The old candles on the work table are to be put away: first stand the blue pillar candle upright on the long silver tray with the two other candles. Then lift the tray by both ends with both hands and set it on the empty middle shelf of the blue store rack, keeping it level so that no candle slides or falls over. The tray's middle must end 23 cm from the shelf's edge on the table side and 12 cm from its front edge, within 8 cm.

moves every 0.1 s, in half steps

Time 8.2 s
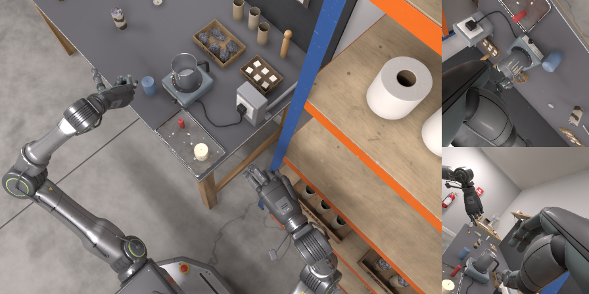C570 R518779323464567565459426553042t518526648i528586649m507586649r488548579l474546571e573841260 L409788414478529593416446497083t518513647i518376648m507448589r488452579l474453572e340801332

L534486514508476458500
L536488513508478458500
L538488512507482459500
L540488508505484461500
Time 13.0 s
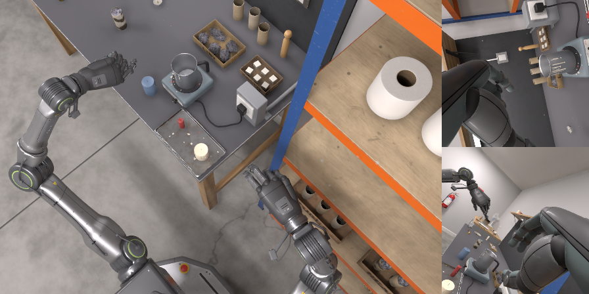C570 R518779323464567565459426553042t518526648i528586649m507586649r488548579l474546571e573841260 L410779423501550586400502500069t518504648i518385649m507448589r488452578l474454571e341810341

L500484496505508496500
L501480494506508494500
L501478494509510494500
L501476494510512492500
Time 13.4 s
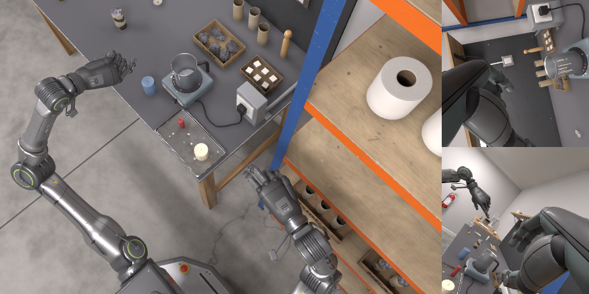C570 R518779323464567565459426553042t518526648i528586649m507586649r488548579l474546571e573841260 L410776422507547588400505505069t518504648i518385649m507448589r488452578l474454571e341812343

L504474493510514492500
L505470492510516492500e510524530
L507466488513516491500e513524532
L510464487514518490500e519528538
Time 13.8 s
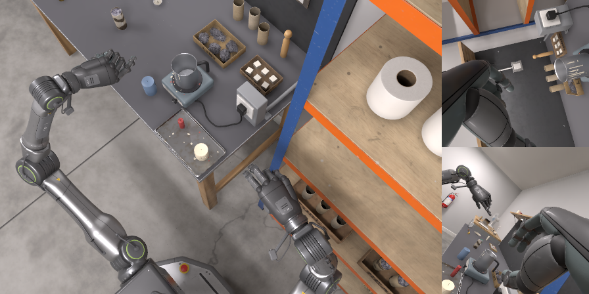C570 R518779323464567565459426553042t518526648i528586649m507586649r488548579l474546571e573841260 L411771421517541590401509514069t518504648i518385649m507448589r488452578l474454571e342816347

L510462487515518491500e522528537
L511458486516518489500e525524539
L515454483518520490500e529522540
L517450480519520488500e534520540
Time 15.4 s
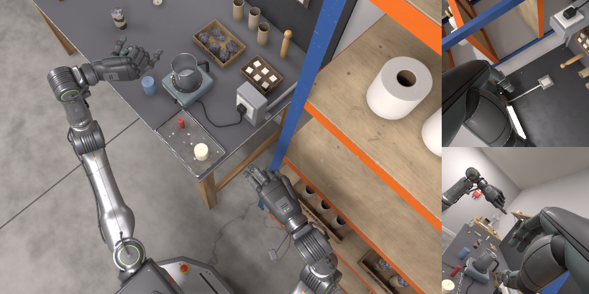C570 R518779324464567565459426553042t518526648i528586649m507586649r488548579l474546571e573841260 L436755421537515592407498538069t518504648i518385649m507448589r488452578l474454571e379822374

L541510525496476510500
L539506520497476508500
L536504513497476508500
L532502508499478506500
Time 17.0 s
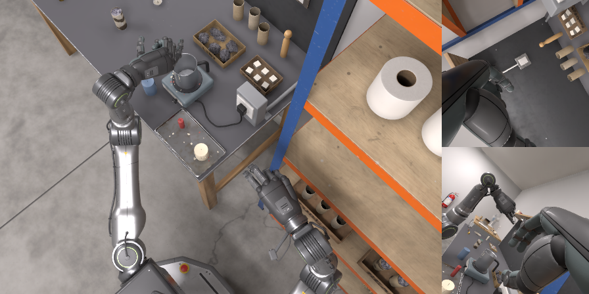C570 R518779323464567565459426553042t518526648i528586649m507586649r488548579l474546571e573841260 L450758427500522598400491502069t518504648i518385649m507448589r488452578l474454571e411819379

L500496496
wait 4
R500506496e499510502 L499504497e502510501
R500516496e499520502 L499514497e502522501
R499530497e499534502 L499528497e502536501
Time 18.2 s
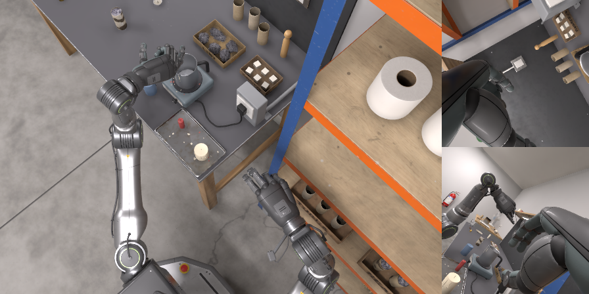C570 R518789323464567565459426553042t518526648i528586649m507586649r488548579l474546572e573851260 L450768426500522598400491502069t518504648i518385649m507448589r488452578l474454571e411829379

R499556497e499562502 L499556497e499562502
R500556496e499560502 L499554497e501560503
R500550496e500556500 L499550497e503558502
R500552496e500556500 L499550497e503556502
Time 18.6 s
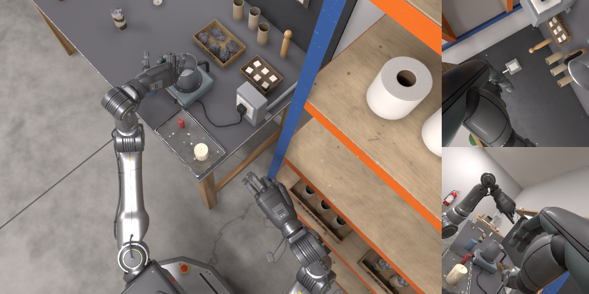C570 R518799323464567565459426553042t518526648i528586649m507586649r488548579l474546571e573861260 L450778426500522598400491502069t518504648i518385649m507448589r488452578l474454571e410839380

R499550497e499556502 L499550497e503556502
R499552497e499558502 L500552496e502558501
R499552497e499558502 L502552497e502558501
R499552497e499556502 L501550498e502556501
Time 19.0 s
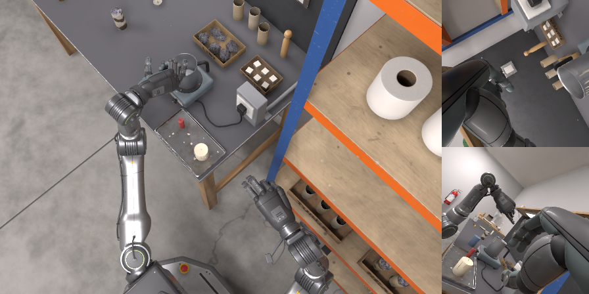C570 R518808323464567565459426553042t518526648i528586649m507586649r488548579l474546571e573870260 L450787426500522598400491502069t518504648i518385649m507448589r488452578l474454571e410848380

R499550497e499554502 L499548497e502554501
R499550497e499556502 L499550497e502556501
R499550497e499554502 L499550497e502556501
R499550497e500554500 L499550497e502556501
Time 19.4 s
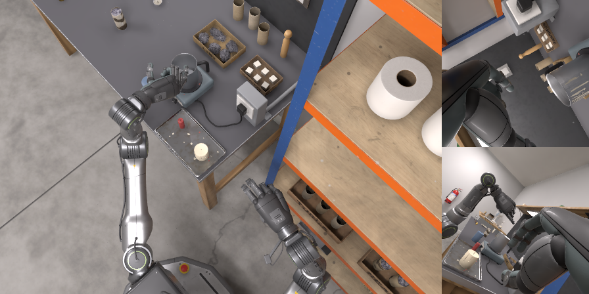C570 R518816323464567565459426553042t518526648i528586649m507586649r488548579l474546571e573879260 L450795426500522598400491502069t518504648i518385649m507448589r488452578l474454571e410857380

R499550497e500556500 L499548497e502556501
R500546496e500552500 L500544496e506552499
R502538497e498544499 L500536496e513544499
R501524498 L500524496e513532499
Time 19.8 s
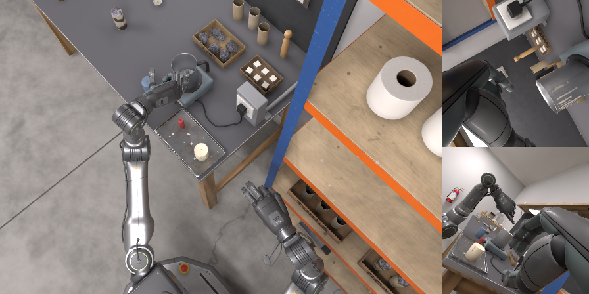C570 R518825323464567565459426553042t518526648i528586649m507586649r488548579l474546571e573887260 L450804426500522598400491502069t518504648i518385649m507448589r488452578l474454571e411866379

R499512497
hold
hold
hold
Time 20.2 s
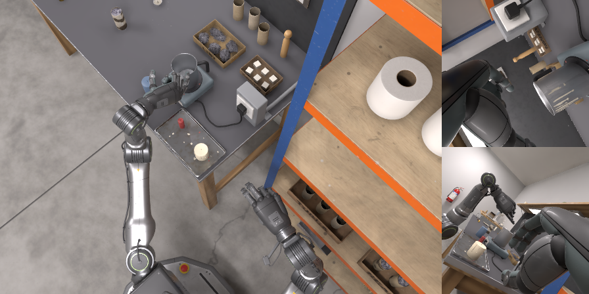C570 R518827323464567565459426553042t518526648i528586649m507586649r488548579l474546571e573889260 L450806426500522598400491502069t518504648i518385649m507448589r488452578l474454571e412867379

R501500498
hold
L499498497t500498500i500501500
L489504498496502500500t500495500i500505500
L477514500491504499500t500492500i500508500
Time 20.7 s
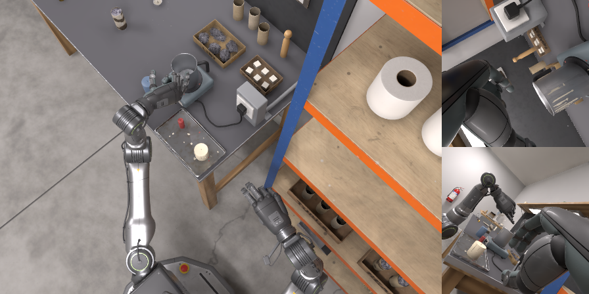C570 R518827323464567565459426553042t518526648i528586649m507586649r488548579l474546571e573889260 L450806426500522597400491503066t518501648i518387649m507448589r488452578l474454571e411867379

L455528500482510498500i500505500
L435542502474514500500t500495500i500505500
L416552502466518498500t500499500i500502500
L406560503461520499500t500491500i500510500m500500498r500500499l501500499
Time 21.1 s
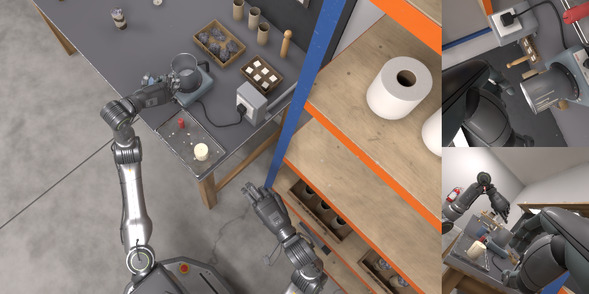C570 R518827323464567565459426553042t518526648i528586649m507586649r488548579l474546572e573889260 L441813427507535593401492511055t518495648i518394649m507448589r488452578l474454571e399868378

L404562503461522499500t500498500i500502500m501500500r500501500l501500500
L405560505461522499500t500494500i500505500m500500499r499500500
L415554504466518498500t500501500i500498500m500500501r500500501
L428546502471516498500
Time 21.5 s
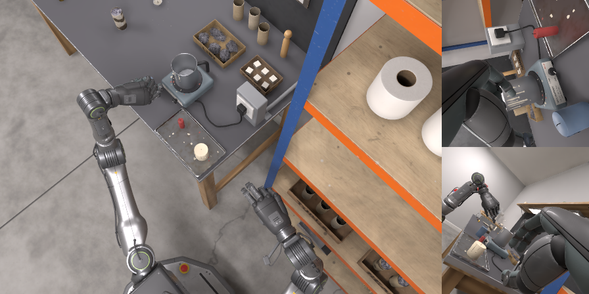C570 R518827323464567565459426553042t518526648i528586649m507586649r488548579l474546571e573889260 L425825428518555582403496524047t518489648i518400649m507448588r488452578l475454571e383870375

L446534499477512500500
L462524500483508501500
L478514498490504501500
L489506498
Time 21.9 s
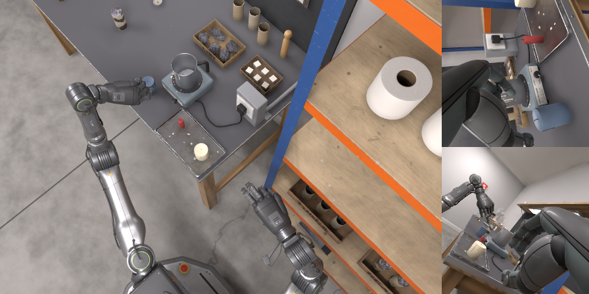C570 R518827323464567565459426553042t518526648i528586649m507586649r488548579l474546571e573889260 L418831428523563574405500530050t518491648i518398649m507448588r488452579l475454571e377870374

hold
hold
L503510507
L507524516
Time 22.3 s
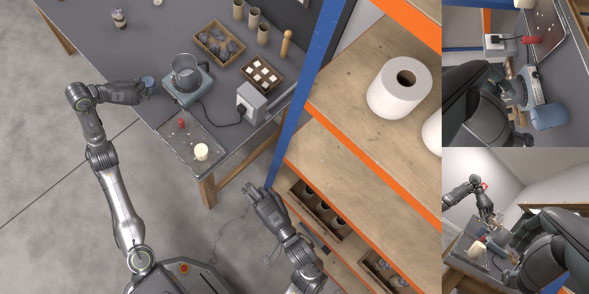C570 R518827323464567565459426553042t518526648i528586649m507586649r488548579l474546571e573889260 L417832428523564573405500530050t518491648i518398649m507448588r488452579l475454571e377871373

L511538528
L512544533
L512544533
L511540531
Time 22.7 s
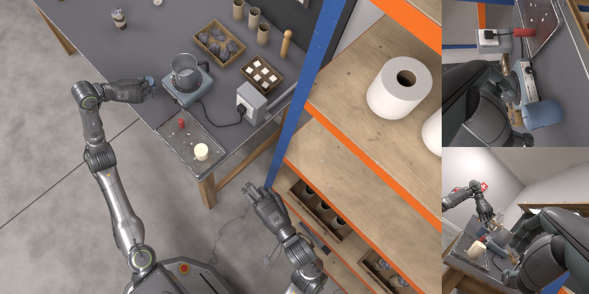C570 R518827323464567565459426553042t518526648i528586649m507586649r488548579l474546571e573889260 L419839433523564573405500530050t518491648i518398649m507448588r488452579l475454571e373876374

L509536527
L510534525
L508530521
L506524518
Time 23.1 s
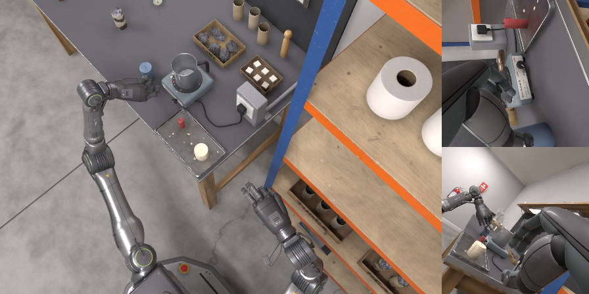C570 R518827323464567565459426553042t518526648i528586649m507586649r488548579l474546571e573889260 L421846438523564573405500530050t518491648i518398649m507448588r488452579l475454571e370879373

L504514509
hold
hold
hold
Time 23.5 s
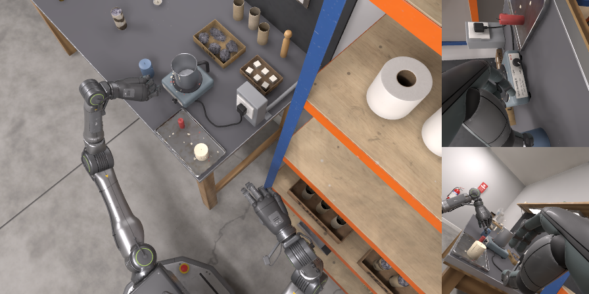C570 R518827323464567565459426553042t518526648i528586649m507586649r488548579l474546571e573889260 L421848440523564573405500530050t518491648i518398649m507448588r488452579l475454571e369880373

L493486512
L486476527
L481466542
L479464548500500500500
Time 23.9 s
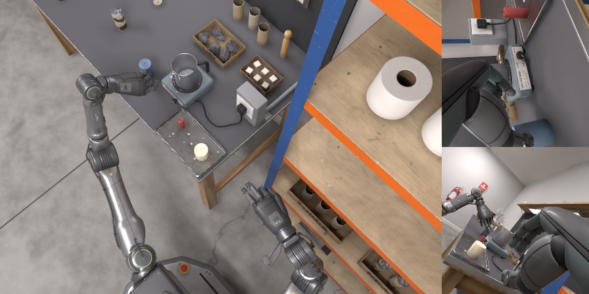C570 R518827323464567565459426553042t518526648i528586649m507586649r488548579l474546571e573889260 L419844445524564573405500531050t518491648i518398649m507448588r488452579l475454571e375878375

L480468551
L485484550
L493500550
L500518545
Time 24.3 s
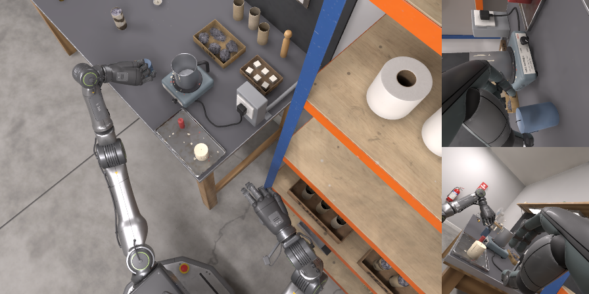C570 R518827323464567565459426553042t518526648i528586649m507586649r488548579l474546571e573889260 L417842454524564572405501531050t518491648i518398649m507448588r488452579l475454571e386868376

L504526538
L505528529
L506522520
L505512510
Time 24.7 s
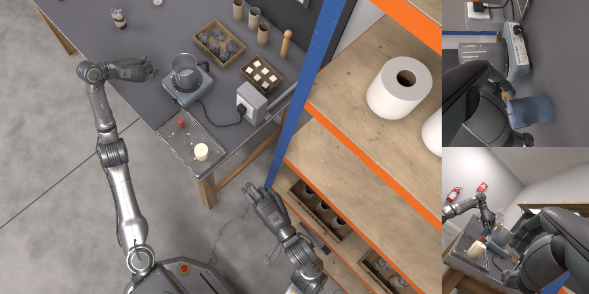C570 R518827323464567565459426553042t518526648i528586649m507586649r488548579l474546571e573889260 L418847460524564573405500530050t518491648i518398649m507448588r488452579l475454571e387869376

hold
hold
L499498497
hold
Lt500499500i500501500
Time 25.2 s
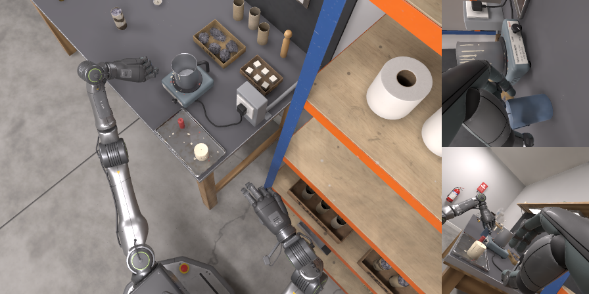C570 R518827323464567565459426553042t518526648i528586649m507586649r488548579l474546571e573889260 L418848460523564573405500530050t518491648i518398649m507448588r488452579l475454571e387870376

Lt500495500i500504500
Lt500492500i500508500
Lt500490500i500510500
Lt500489500i500511500
Lt500490500i500510500
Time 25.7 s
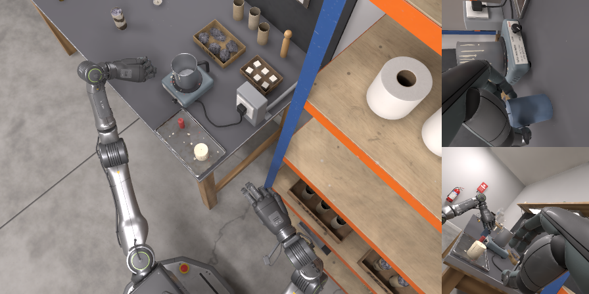C570 R518827323464567565459426553042t518526648i528586649m507586649r488548579l474546571e573889260 L418848460523564573405500530033t518480648i518409649m507448588r488452579l475454571e387870376

Lt500491500i500505500
Lt500502500i500501500
Lt501495499i501509499m500500498r500500498l500499498
Lt501487497i502517497m500500496r500500496l500500497
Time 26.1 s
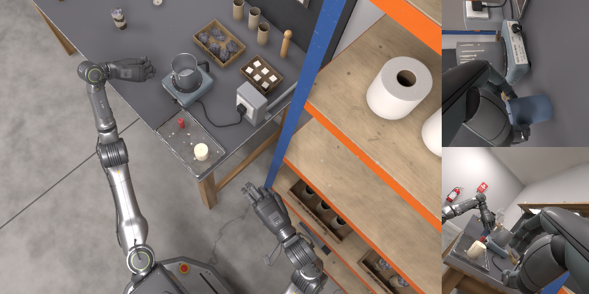C570 R518827323464567565459426553042t518526648i528586649m507586649r488548579l474546571e573889260 L418848460523564573405500530028t518476648i518413649m507448587r488452578l475453570e387870376

Lt501481496i502520495l501500497
Lm500500496r500500496l501499497
Lt501479496i502521495m500500496r500500497l501499497
Lm500500496r500500497l501499497
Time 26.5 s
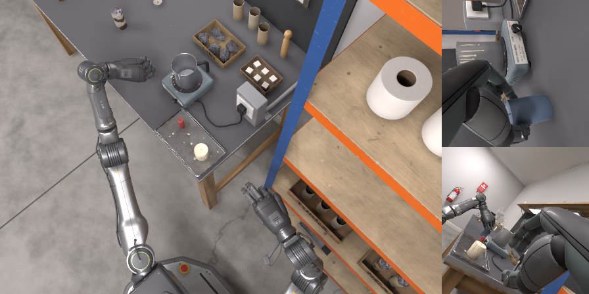C570 R518827323464567565459426553042t518526648i528586649m507586649r488548579l474546571e573889260 L418848460523564573405500530027t518476648i518414649m508448582r489452573l475453566e387870376

Lm500500496r500499497l500500497
Lm500500496r500499497l500500497
Lm500500496r500499497
L499492494m500499497r499499497l500499498
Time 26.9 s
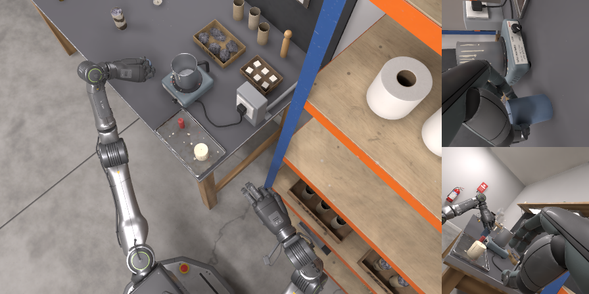C570 R518827323464567565459426553042t518526648i528586649m507586649r488548579l474546571e573889260 L418848460523564573405500530027t518476648i518414649m508448577r489451569l475452563e387870376

L496478491
L491462480
L484450454m500499499r500498499l500499499
L482452430
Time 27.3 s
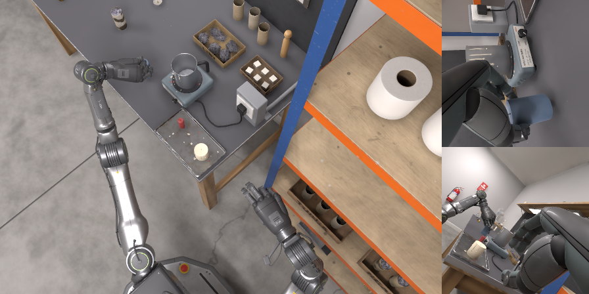C570 R518827323464567565459426553042t518526648i528586649m507586649r488548579l474546571e573889260 L416842456523564573405500530027t518476648i518414649m508446575r488450567l474451561e388866375

L499468415500502500500
L524484409
L545494401
L554496395498504499500
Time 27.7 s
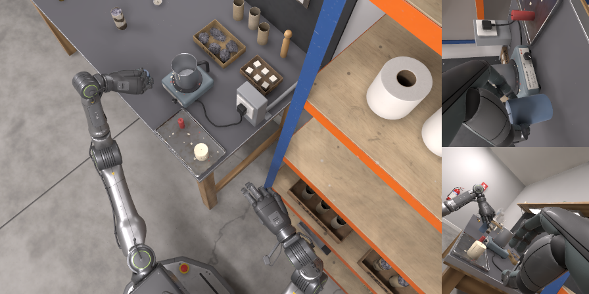C570 R518827323464567565459426553042t518526648i528586649m507586649r488548579l474546572e573889260 L420839441523564574405500530028t518476648i518414649m508446575r488449567l474451561e380873375

L558496388498506499500
L559498386
L558498385498508499500
L555500386498508499500
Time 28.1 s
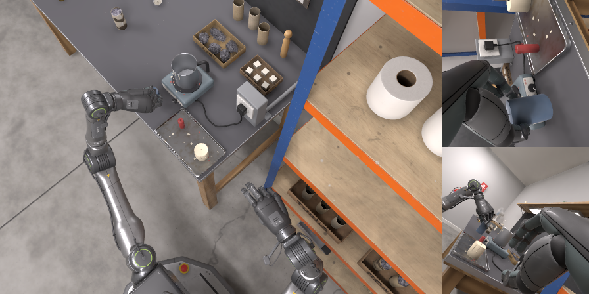C570 R518827323464567565459426553042t518526648i528586649m507586649r488548579l474546572e573889260 L429839422525564573405499533028t518476648i518414649m508446575r488449567l474451561e372877374

L550498383498510499500
L545498382498512499500
L542498380498514499500
L541500382497516498500
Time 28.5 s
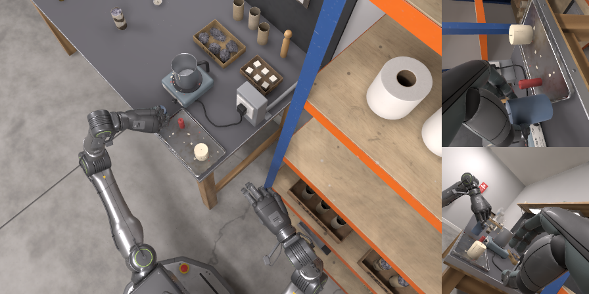C570 R518827323464567565459426553042t518526648i528586649m507586649r488548579l474546572e573889260 L437839402529563572408499538028t518476648i518414649m508446575r488449567l474451561e367877371

L544500388497516498500
L550502401498518499500
L558504418498520499500
L564506439497524501500
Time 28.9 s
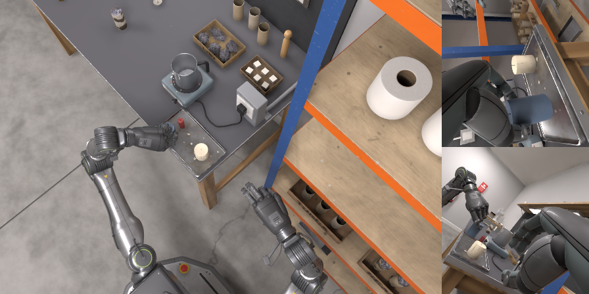C570 R518827323464567565459426553042t518526648i528586649m507586649r488548579l474546571e573889260 L446840386536564568412500547028t518476648i518414649m508446575r488449567l474451561e369876372

L560508460497526501500
L549508481500524500500
L537506497500522500500
L528506508498522499500
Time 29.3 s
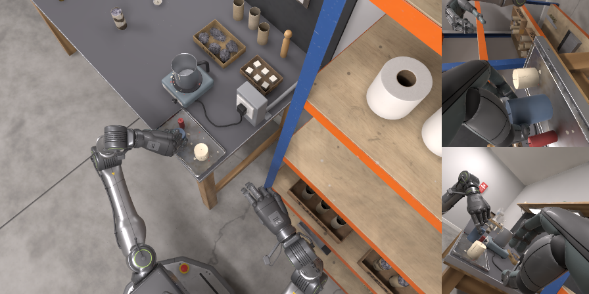C570 R518827323464567565459426553042t518526648i528586649m507586649r488548579l474546572e573889260 L454842383544564563418500557028t518476648i518414649m508446575r488449567l474451561e378878376

L526506511498522499500
L522506514500520500500
L518508509501516498500
L513512506500512500500
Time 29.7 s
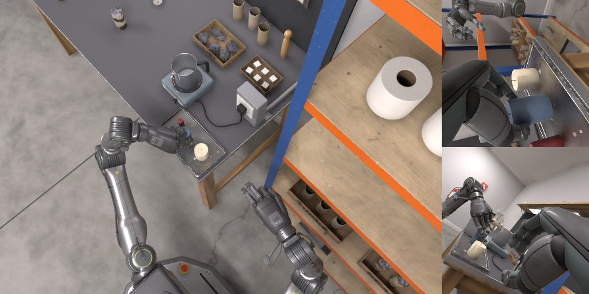C570 R518827323464567565459426553042t518526648i528586649m507586649r488548579l474546571e573889260 L459844385552564556426500568028t518476648i518414649m508446575r488449567l474451561e381880378

L505516503
L502516501
L501510498
hold
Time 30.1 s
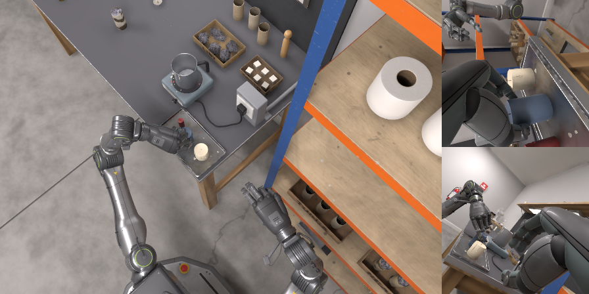C570 R518827323464567565459426553042t518526648i528586649m507586649r488548579l474546571e573889260 L459847385553565555428500569028t518476648i518414649m508446575r488449567l474451561e378882378

hold
L499498497
hold
hold
Lt500488498i502513498
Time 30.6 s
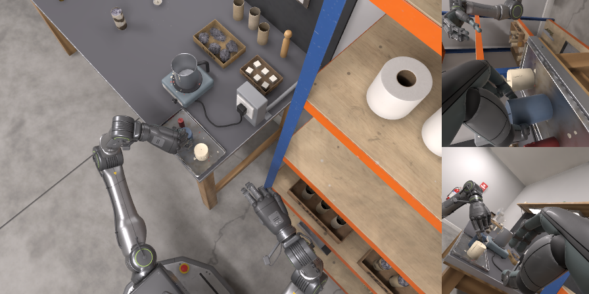C570 R518827323464567565459426553042t518526648i528586649m507586649r488548579l474546572e573889260 L459847385553565555428500569028t518476648i518414649m508446575r488449567l474451561e378882377

Lt500498500i500502500
Lt500501500i500499500
hold
Lt500501500
Lt500501500i500499500
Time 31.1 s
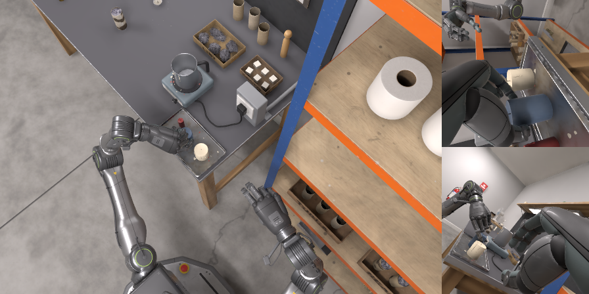C570 R518827323464567565459426553042t518526648i528586649m507586649r488548579l474546571e573889260 L459847385553565555428500569031t518478648i518412649m508446575r488449567l474451561e378882377

Lt500504500i500496500
Lt500505500i500494500m500501505r500502504l500502504
Li500496500m500502509r500501505
Lt500502500m500502509r500501504l501503504
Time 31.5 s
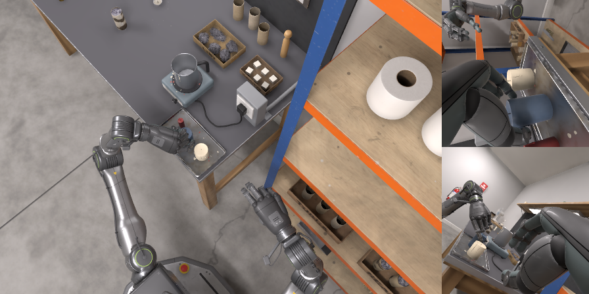C570 R518827323464567565459426553042t518526648i528586649m507586649r488548579l474546571e573889260 L459847385553565555428500569037t518482648i518406649m508448580r488451571l474452564e378882377

L495496492m500500507r500503504l501501505
L484494481m500500505r500503504
L473492464r500502504l500499503
L462490448503502499500r500500502l500500502
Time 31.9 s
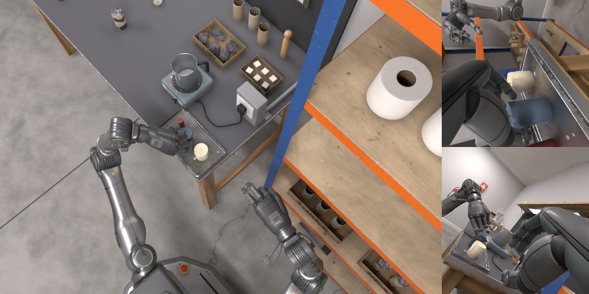C570 R518827323464567565459426553042t518526648i528586649m507586649r488548579l474546571e573889260 L457846383553565555428500569038t518483648i518406649m508448588r488454576l474453569e375881376

L468492435505508496500t500497500i500503500r500499503l501500502
L487498426510516492500t500493500i500507500
L510506424512524489500t500490500i500509500
L530512425514528485500t500489500i500510500
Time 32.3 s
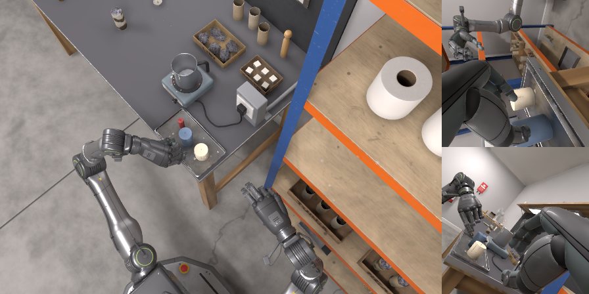C570 R518827323464567565459426553042t518526648i528586649m507586649r488548579l474546571e573889260 L454846372559560554433499574028t518477648i518413649m508448588r488453578l475453571e360877367

L542516429514532485500t500489500i500511500
L550516432515532483500t500490500i500506500
L554518440514530485500t500496500i500506500
L558522452511526486500t500500499i500502499
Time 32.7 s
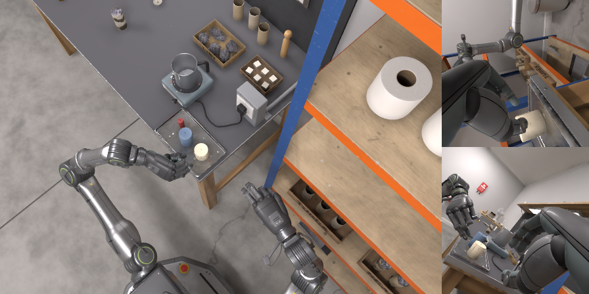C570 R518827323464567565459426553042t518526648i528586649m507586649r488548579l474546571e573889260 L462849360572550548446497584012t518465648i518422650m508448588r488453579l475453571e351874361

L561524467510524487500t500494498i501509498m500500499r500499499l500500499
L562526480508520491500t500498500i500502500m500500501r500499500l500501500
L557522488507516493500t500495499i500505499m500500499r500500499l500500499
L549518493506510494500t501490497i502511497m500500497r500500497l500500497
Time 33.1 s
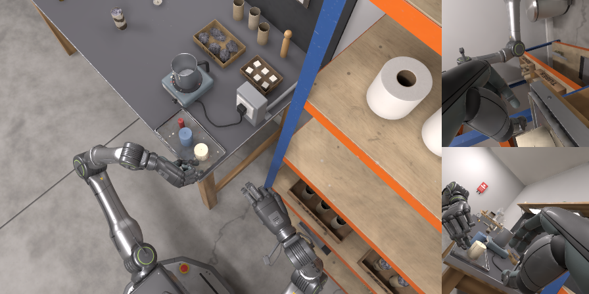C570 R518827324464567565459426553042t518526648i528586649m507586649r488548579l474546571e573889260 L473853355580543541456496590006t518462647i518427649m508449588r488452578l475454571e363883371

L535512496503506495500t500501501i500498501m500500501r500500501l500500501
Li499494502
L507500497501502498500t499507502l500500502
hold
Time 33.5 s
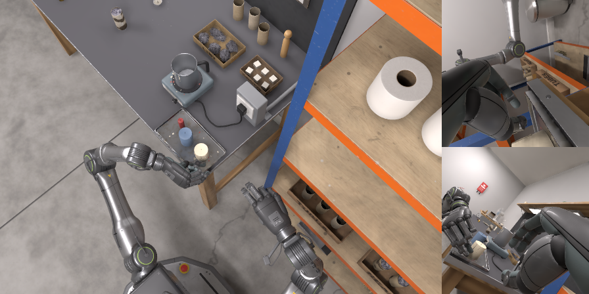C570 R518827323464567565459426553042t518526648i528586649m507586649r488548579l474546571e573889260 L477855355582541540459495591006t518462648i519427649m508449589r489452579l475454571e369887375

hold
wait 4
L500500500
hold
hold
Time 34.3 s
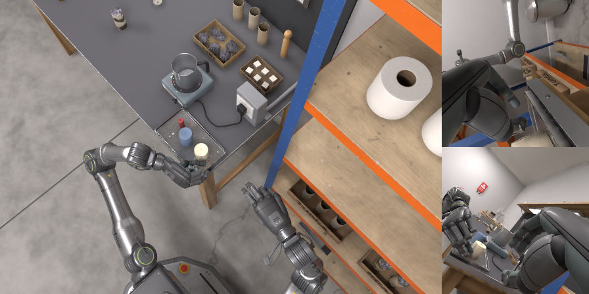C570 R518827323464567565459426553042t518526648i528586649m507586649r488548579l474546571e573889260 L477855355583540539459495591008t518463648i518426649m508448589r489452579l474454571e369887375

hold
L499504497
L499510497
L499516497
